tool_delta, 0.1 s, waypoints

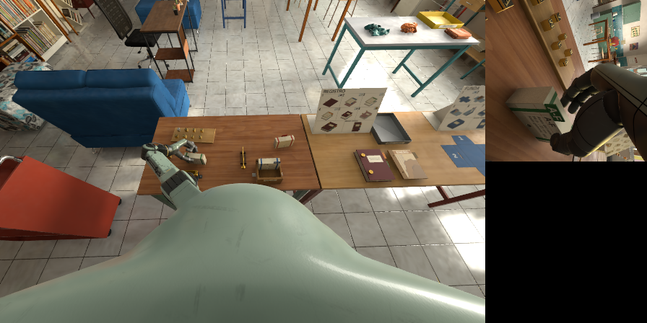R -307 848 520, 59 80 -7, 12 0 99, 47, tips 19 23 149, 31 88 150, 8 89 150, -13 48 79. Base. Camera 931, 0 87 49, 100 0 0

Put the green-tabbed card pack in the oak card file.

R510500511500502500483t500510500i500493500m500489500r500500500 B499500500
